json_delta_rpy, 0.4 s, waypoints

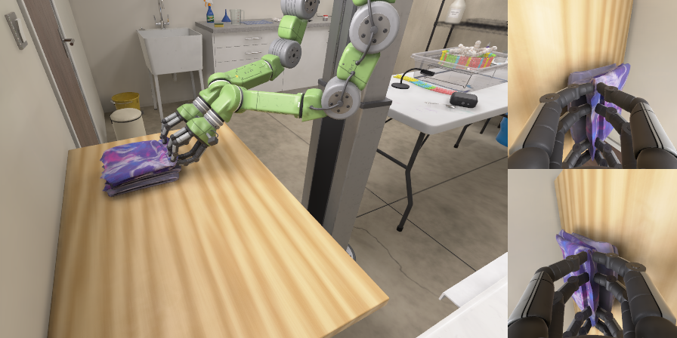R 527 -72 68, 79 10 -61, -61 -8 -79, 4, tips 19 -13 145, 18 7 143, -18 8 144, -18 -11 146. L 511 46 67, 78 10 -61, 61 8 79, 2, tips 18 12 146, 18 -6 143, -18 -8 144, -18 11 145. Base. Camera 523 797 518, -27 -78 -57, -95 32 1

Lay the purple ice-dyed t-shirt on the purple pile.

{"right": {"position": {"x": 3.5, "y": 0.0, "z": 5.9}, "rotation": {"roll": 0.0, "pitch": -0.2, "yaw": 0.0}, "grip": 0.25, "thumb": {"thumb_x": 0.0, "thumb_y": -12.4, "thumb_z": 1.3}, "index": {"index_x": 0.0, "index_y": 18.3, "index_z": 2.8}, "middle": {"middle_x": 0.0, "middle_y": 17.0, "middle_z": 3.0}, "ring": {"ring_x": 0.0, "ring_y": -13.2, "ring_z": 0.3}}, "left": {"position": {"x": 4.4, "y": 1.0, "z": 5.8}, "grip": 0.22, "thumb": {"thumb_x": 0.0, "thumb_y": 11.6, "thumb_z": 1.5}, "index": {"index_x": 0.0, "index_y": -17.3, "index_z": 3.6}, "middle": {"middle_x": 0.0, "middle_y": -16.9, "middle_z": 2.7}, "ring": {"ring_x": 0.0, "ring_y": 13.7, "ring_z": 2.0}}, "base": {"forward": 0.0, "left": 0.1, "turn_left": 0.0}}
